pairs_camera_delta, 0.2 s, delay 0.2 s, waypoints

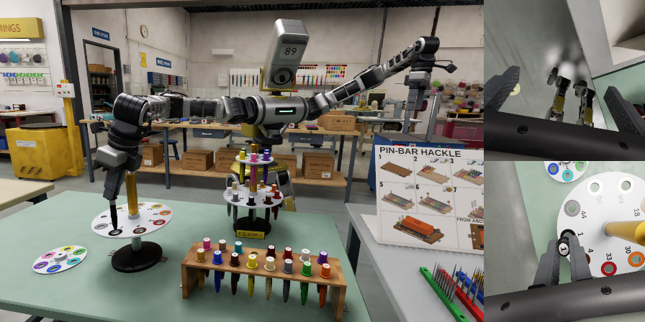R -312 74 617, -35 89 29, 15 -25 96, 14. L 640 -201 952, -2 97 25, -70 17 -70, 110. Base. Camera 477, 2 -97 -26

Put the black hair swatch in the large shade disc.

R: position x=-2 y=+21 z=+6 rotation rx=+0.0 ry=+0.0 rz=+0.3 grip=-1 | L: position x=+0 y=-1 z=+1 rotation rx=+0.2 ry=+0.2 rz=+0.1 | base forward=-1 left=+0 turn_left=+0.0
